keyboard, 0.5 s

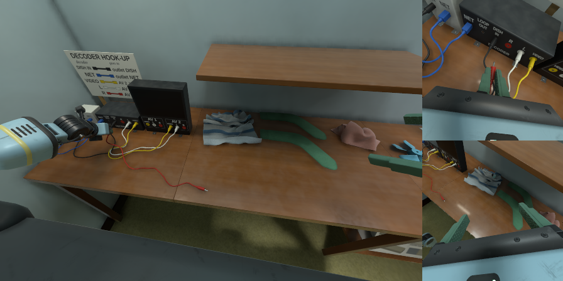R 352 198 189, -29 60 74, 75 -34 57, 110. L -500 484 513, -11 72 69, 99 -1 16, 11. Base. Head 9 47. Camera 563, 0 73 68, 100 0 0

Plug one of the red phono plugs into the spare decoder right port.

L> d7 f13 w47 e14 x11
